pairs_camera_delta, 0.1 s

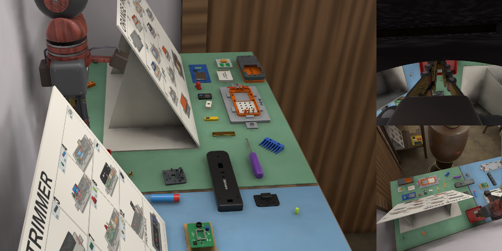R -190 36 950, -1 85 53, -11 -53 84, 11. Base. Camera 1418, 2 -85 -53

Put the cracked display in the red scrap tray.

position x=+2 y=-4 z=-2 rotation rx=+0.0 ry=-0.3 rz=+0.5 grip=-5 | base forward=+0 left=+0 turn_left=+0.0
